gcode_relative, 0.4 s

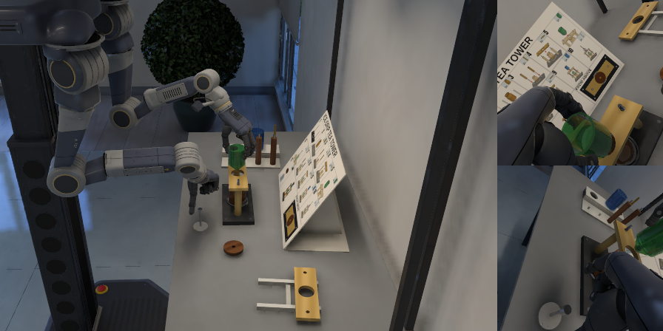R 330 -43 98, 0 0 -100, 35 94 0, 72, tips 17 -13 123, 15 106 124, 6 44 74, -10 40 66, -22 39 59. L 446 67 200, 0 0 -100, -86 51 0, 47, tips 15 -16 124, 24 -78 126, 6 -77 125, -11 -43 56, -22 -41 51. Base. Camera 384 -1288 939, 6 86 -50, 100 -6 2

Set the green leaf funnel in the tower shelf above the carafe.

T1 G91 G1 X0.6 Y-3.1 Z-5.6 A0.0 B0.0 C0.0 S46.5
T1 M100 (thumb) -2.2 17.2 2.1
T1 M100 (index) 0.0 -18.3 1.7
T2 G91 G1 X3.0 Y-0.4 Z-5.3 A-0.7 B0.1 C0.0 S31.8
